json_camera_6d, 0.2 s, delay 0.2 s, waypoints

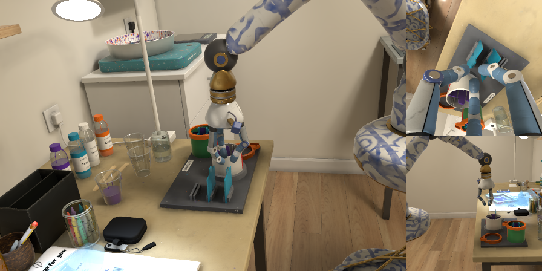R 57 52 922, 7 90 42, -96 -5 27, 17, tips 0 -17 147, 14 8 147, -14 8 146. Camera 566, -11 -90 -41
{"arm": {"position": [0.057, 0.052, 0.922], "rotation": [-0.264, 0.425, -0.866, -0.962, -0.048, 0.269], "gripper": 0.017, "thumb": [0.000, -0.017, 0.147], "index": [0.014, 0.008, 0.147], "middle": [-0.014, 0.008, 0.146]}}

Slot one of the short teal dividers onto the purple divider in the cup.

{"arm": {"position": [0.058, 0.080, 0.936], "rotation": [-0.274, 0.419, -0.866, -0.959, -0.052, 0.278], "gripper": 0.007, "thumb": [0.000, -0.012, 0.147], "index": [0.009, 0.005, 0.147], "middle": [-0.010, 0.006, 0.146]}}
